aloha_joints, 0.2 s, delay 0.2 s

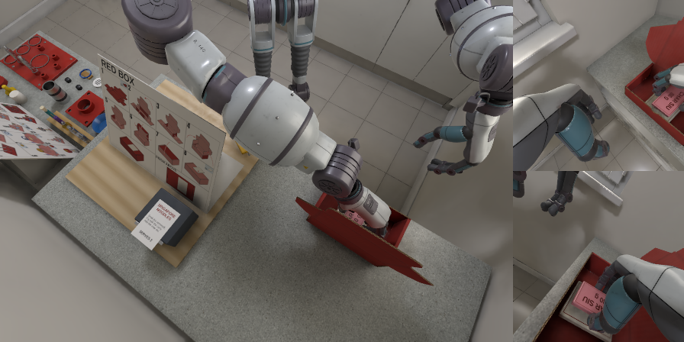R joints 85 25 -102 71 81 -34 7, 812 5 913, -1 1 -100, 72 70 0, 52, tips 21 20 153, 30 92 154, 6 92 154. L joints 48 32 -32 97 39 -101 64, 704 208 1004, -26 -31 -91, -81 -45 38, 50, tips 21 -23 153, 30 -93 154, 6 -93 155. Torso joints 568. Base. Camera 906 -283 1620, -37 6 -93, 19 98 -2
[0.834, 0.558, -0.555, 1.686, 0.676, -1.769, 1.112, 0.42, 0.021, -0.023, 0.153, 0.030, -0.093, 0.154, 0.006, -0.093, 0.155, 1.489, 0.433, -1.780, 1.245, 1.415, -0.592, 0.125, 0.43, 0.021, 0.020, 0.153, 0.030, 0.092, 0.154, 0.006, 0.092, 0.154, 0.568, 0.000, 0.000, 0.000]

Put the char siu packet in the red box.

[0.834, 0.558, -0.554, 1.685, 0.677, -1.769, 1.112, 0.42, 0.022, -0.023, 0.153, 0.030, -0.093, 0.154, 0.006, -0.093, 0.155, 1.458, 0.421, -1.776, 1.216, 1.403, -0.572, 0.113, 0.31, 0.021, 0.028, 0.152, 0.030, 0.087, 0.153, 0.006, 0.089, 0.153, 0.568, 0.000, 0.000, 0.000]
